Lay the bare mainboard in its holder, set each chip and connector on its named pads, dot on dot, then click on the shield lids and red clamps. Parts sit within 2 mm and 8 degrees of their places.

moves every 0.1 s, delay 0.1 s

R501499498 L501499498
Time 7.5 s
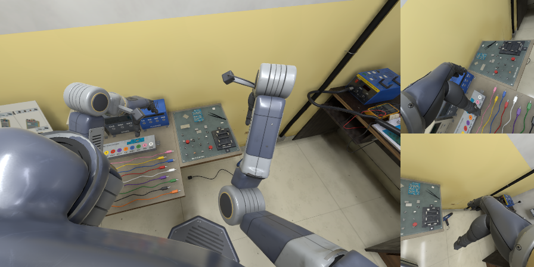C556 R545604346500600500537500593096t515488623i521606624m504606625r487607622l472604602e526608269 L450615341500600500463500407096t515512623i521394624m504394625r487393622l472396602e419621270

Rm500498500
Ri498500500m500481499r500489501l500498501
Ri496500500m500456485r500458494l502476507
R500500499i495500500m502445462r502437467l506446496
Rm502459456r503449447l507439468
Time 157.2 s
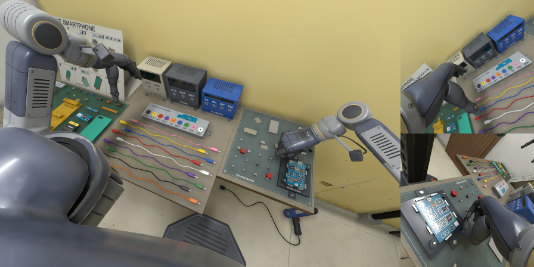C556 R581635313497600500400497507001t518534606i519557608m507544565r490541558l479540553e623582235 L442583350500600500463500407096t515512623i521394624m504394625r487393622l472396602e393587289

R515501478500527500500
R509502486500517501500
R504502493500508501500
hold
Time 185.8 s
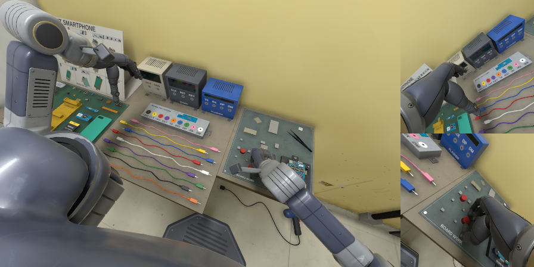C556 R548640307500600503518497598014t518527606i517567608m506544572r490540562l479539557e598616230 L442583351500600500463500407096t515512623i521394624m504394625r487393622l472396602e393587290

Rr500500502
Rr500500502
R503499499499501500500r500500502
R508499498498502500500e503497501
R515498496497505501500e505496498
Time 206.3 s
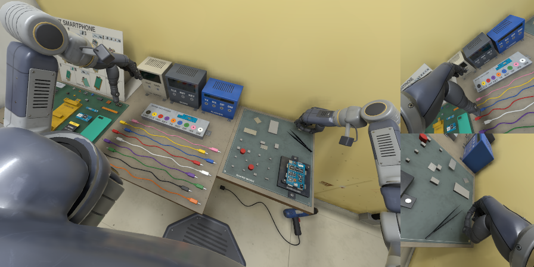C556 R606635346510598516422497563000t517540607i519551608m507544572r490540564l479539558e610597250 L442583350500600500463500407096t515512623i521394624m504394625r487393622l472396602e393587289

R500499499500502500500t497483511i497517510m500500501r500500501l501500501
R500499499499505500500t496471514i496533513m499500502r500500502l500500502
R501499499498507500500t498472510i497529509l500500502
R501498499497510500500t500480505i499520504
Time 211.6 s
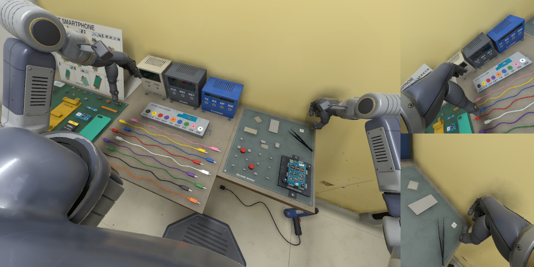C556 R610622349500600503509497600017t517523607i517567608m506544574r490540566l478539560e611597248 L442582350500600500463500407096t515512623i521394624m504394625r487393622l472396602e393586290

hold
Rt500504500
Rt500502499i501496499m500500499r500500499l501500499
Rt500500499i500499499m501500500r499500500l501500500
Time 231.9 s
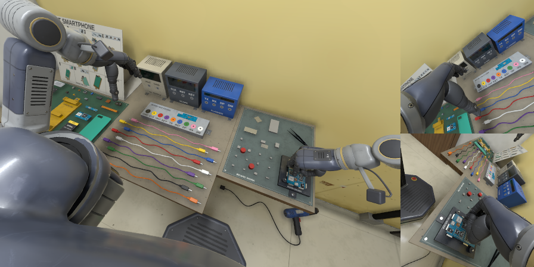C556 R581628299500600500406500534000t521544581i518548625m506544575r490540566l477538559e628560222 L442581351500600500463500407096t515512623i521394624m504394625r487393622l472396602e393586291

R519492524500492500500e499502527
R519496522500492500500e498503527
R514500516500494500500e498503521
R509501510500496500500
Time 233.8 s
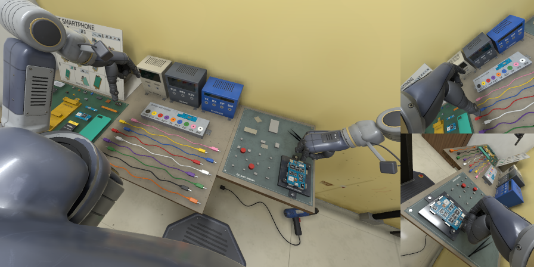C556 R590627310500600500402500522000t521544581i518548625m506544575r490540566l477538559e627562233 L442582351500600500463500407072t515512623i515395624m506457579r490460570l479462565e393586290

Lr500500498
Lr500500498l500500498
Lr500500498l500500498
Lr500500498
L501500499t500495502i500510502l500500498
L503500498e498497499
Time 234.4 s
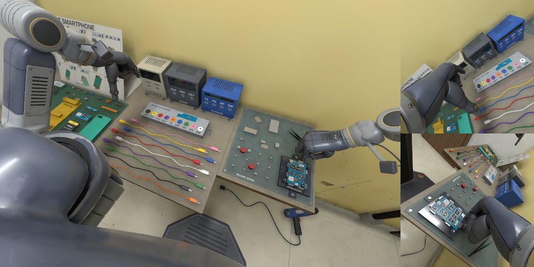C556 R590627310500600500402500522000t521544581i518548625m506544575r490540566l477538559e627562233 L442582351500600500463500407072t515512623i515395624m506456574r490460566l479462561e393586290

L507501496t500496501i500509501e496495497
L514502492t500494500i500505500e496492498
L521503490i500504500e499494504
L528505487500501500500t500495500i500505498e503498510
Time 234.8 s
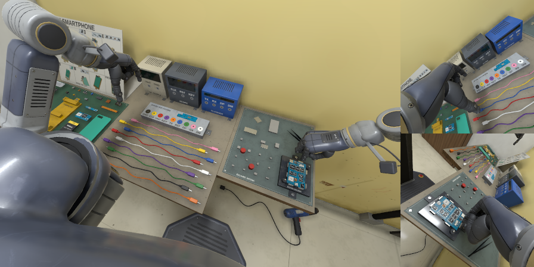C556 R590627310500600500402500522000t521544581i518548625m506544575r490540566l477538559e627562233 L447583349500600500463500407058t515505624i515407625m506456574r490460566l479461560e392584290

L534506485500502500500t500495500i500505496e504496513
L541508482501503501500t500494500i500506493e501485514
L547510479501504501500t500495499i500504492e506483522
L554512476501505501500t500495496i500504492e516487535
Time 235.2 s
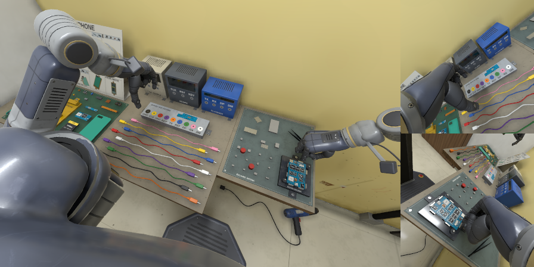C556 R590627310500600500402500522000t521544581i518548625m506544575r490540566l477538559e627562233 L463586342499600501460500409047t515498624i515415620m506456574r490460566l479461560e393579297

L559513474501507501500t500495493i500504493e527487545
L563515472502510502500t499496493i500505493e539486552
L566516471503513502500t500495492i501504494e552486553
L566516470503515503500t500495492i501504496e562488550
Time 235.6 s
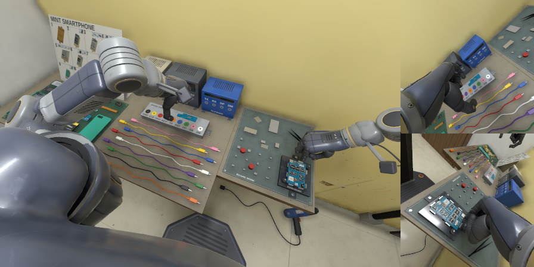C556 R590627310500600500402500522000t521544581i518548625m506544575r490540566l477538559e627562233 L490593331496600503448501415038t515492617i515421610m506456574r490460566l479461560e410572319

L565517470503518503500t501495493i501504499e567490541
L563518471504520503500t500496494i500505500e566494531
L561519472506522503500t500496496i500505500e566495521
L560519472507524502500t500496497i500505500e560500513
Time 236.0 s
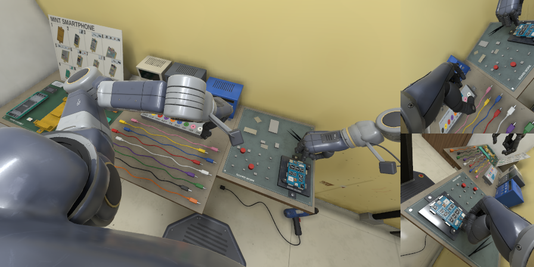C556 R590627310500600500402500522000t521544581i518548625m506544575r490540566l477538559e627562233 L518601319492599511426502432029t516485608i516426608m506456574r490460566l479461560e440568334

L558519472507527502500t501496499i501505500e554508505
L556520473508529502500t501495499i501505500
L553521475509531501500t501495500i501505500
L549520477509531500500i500505500
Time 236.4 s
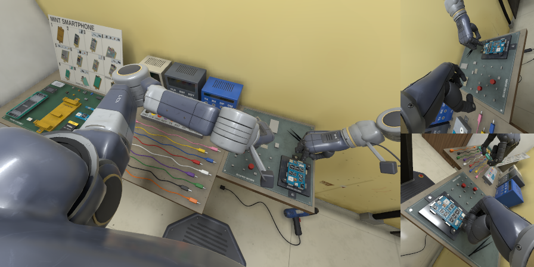C556 R590627310500600500402500522000t521544581i518548625m506544575r490540566l477538559e627562233 L544609307495597525405504468020t516480606i517432608m506456574r490460566l479461560e462571335

L544519479508531498500t500497500i500505500e524502495
L537517482508529497500t500496500i500505500e516499497
L531515485508526497500t501496500i501505500
L526513488506523497500t501496500i501505500
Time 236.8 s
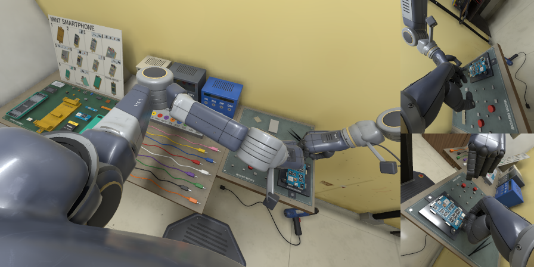C556 R590627310500600500402500522000t521544581i518548625m506544575r490540566l477538559e627562233 L563618299510592537401506513013t517475606i518438608m506456574r490460566l479461560e472570333

L522510491505521496500t501495500i501505500
L517508493504517496500t500495500i500505500
L512507495503513497500t500495500i500505500
L508507497502509498500t500496500i500505500
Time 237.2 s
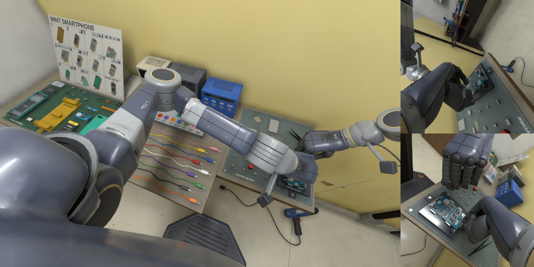C556 R590627310500600500402500522000t521544581i518548625m506544575r490540566l477538559e627562233 L573622295525589539409508541004t517469607i519444608m506456574r490460566l479461560e475571333

L506508499501505499500t500496500i501504500
L505511502t500496499
L505514503t500496499i500502499
L505516504t500496500
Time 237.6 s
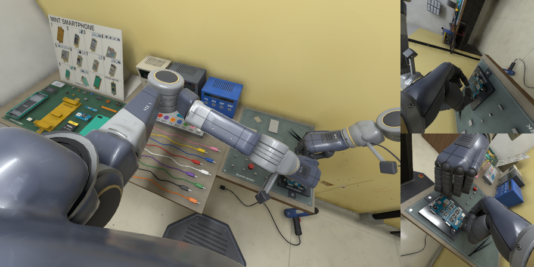C556 R590627310500600500402500522000t521544581i518548625m506544575r490540566l477538559e627562233 L576627295528588538412508547000t517464606i519448608m506456574r490460566l479461560e476574332

L504515503t500496500e502506498
L503511502t500496500
L502506501t500495500
L500502500t500499499i500502499
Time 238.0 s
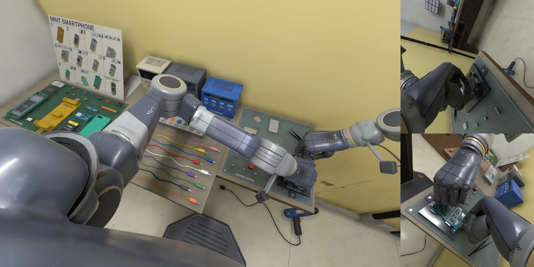C556 R590627310500600500402500522000t521544581i518548625m506544575r490540566l477538559e627562233 L579633296528588538412508547000t517460607i519448608m506456574r490460566l479461560e477576331

Lt501498498i501503498m500500498r500499498l501499498
Lm500500497r500500497l501500497
Lm500500497r500500497l501500497
Lt500498499m500500497r500500497l500500498
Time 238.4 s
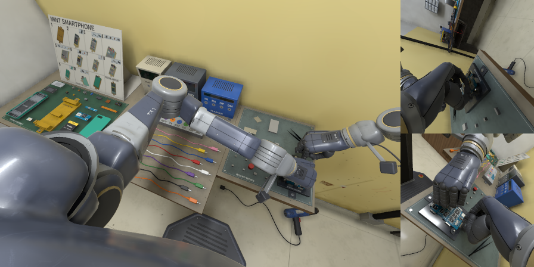C556 R590627310500600500402500522000t521544581i518548625m506544575r490540566l477538559e627562233 L579633296528588538412508547000t518460606i520449608m506456571r491460563l479461557e477576331

Lm500500497l500499498
L498499500r499499498
L497499500l500499499
hold
hold
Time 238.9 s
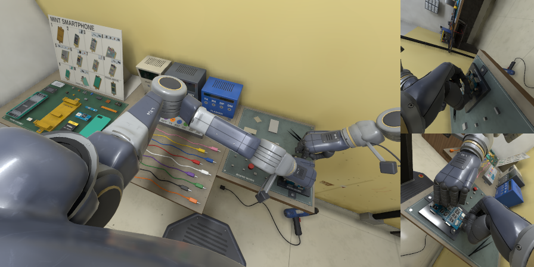C556 R590627310500600500402500522000t521544581i518548625m506544575r490540566l477538559e627562233 L578633296528588538412508547000t518460606i520449608m506456568r490459561l479460555e476576331

Lt500499499i500502499
L500502499
L500503499
L499503499
L499502500
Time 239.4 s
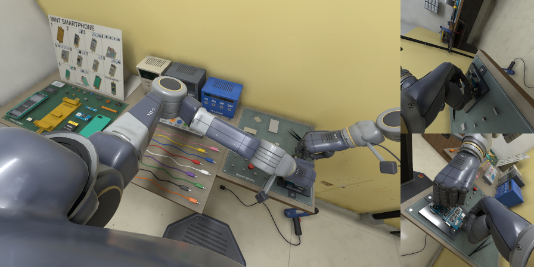C556 R590627310500600500402500522000t521544581i518548625m506544575r490540566l477538559e627562233 L579634296528588538412508547000t517461606i519449607m506456568r490459561l479460555e476577331

L499501500
hold
hold
hold
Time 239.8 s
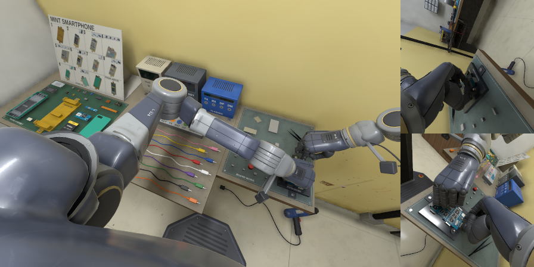C556 R590627310500600500402500522000t521544581i518548625m506544575r490540566l477538559e627562233 L579635296528588538412508547000t517461606i519449607m506456568r490459561l479460555e476577331

hold
hold
hold
hold
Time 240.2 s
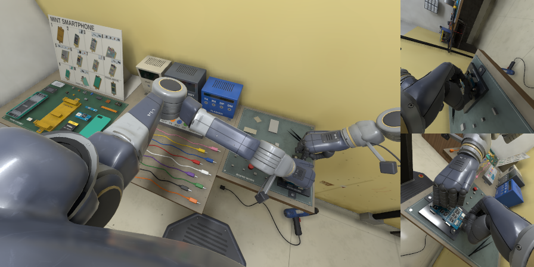C556 R590627310500600500402500522000t521544581i518548625m506544575r490540566l477538559e627562233 L579635296528588538412508547000t517461606i519449607m506456568r490459561l479460555e476577331

hold
hold
hold
hold
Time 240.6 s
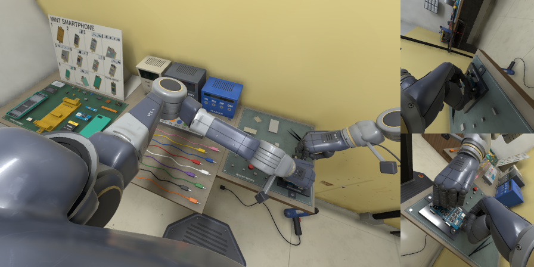C556 R590627310500600500402500522000t521544581i518548625m506544575r490540566l477538559e627562233 L579635296528588538412508547000t517461606i519449607m506456568r490459561l479460555e476577331

hold
hold
hold
hold
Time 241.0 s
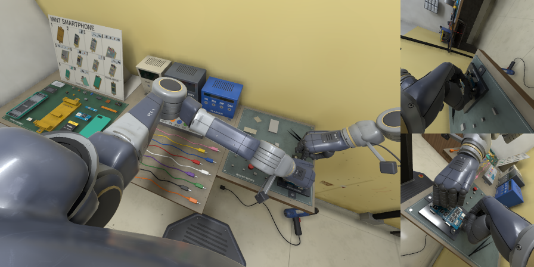C556 R590627310500600500402500522000t521544581i518548625m506544575r490540566l477538559e627562233 L579635296528588538412508547000t517461606i519449607m506456568r490459561l479460555e476577331

hold
hold
hold
hold
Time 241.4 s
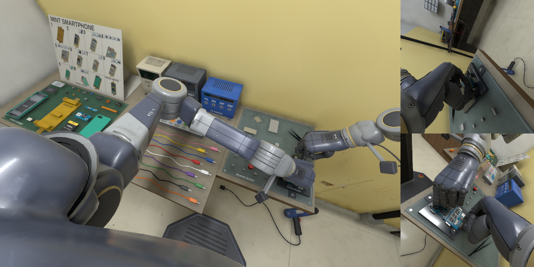C556 R590627310500600500402500522000t521544581i518548625m506544575r490540566l477538559e627562233 L579635296528588538412508547000t517461606i519449607m506456568r490459561l479460555e476577331

hold
hold
hold
R499501496
